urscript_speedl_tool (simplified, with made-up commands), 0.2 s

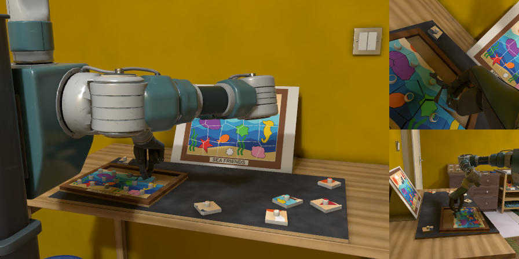R -152 389 1106, 1 100 -1, 19 0 98, 5, tips 16 36 125, 24 57 125, 6 56 126, -10 40 62, -21 40 56. Base. Camera 432, 0 23 97, 100 2 0

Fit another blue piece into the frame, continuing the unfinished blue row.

speedl(in_tool([0.000, 0.001, -0.081, 0.01, 0.01, 0.09]), a=5)
rq_move(255)
set_thumb([-0.002, -0.011, 0.004])
set_index([0.000, 0.000, 0.000])
set_middle([0.000, 0.000, 0.000])
set_ring([0.000, 0.000, -0.006])
set_little([-0.002, -0.001, -0.006])
set_base([0.000, 0.000, 0.00])
